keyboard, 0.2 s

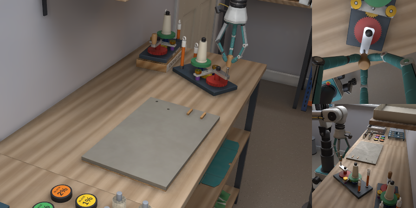R 311 601 1507, -1 100 1, 96 0 28, 16, tips 0 -14 199, 12 7 199, -13 8 199. Base. Camera 746, 3 47 88, 100 -6 0

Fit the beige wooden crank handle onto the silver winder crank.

> f5 s1 x15
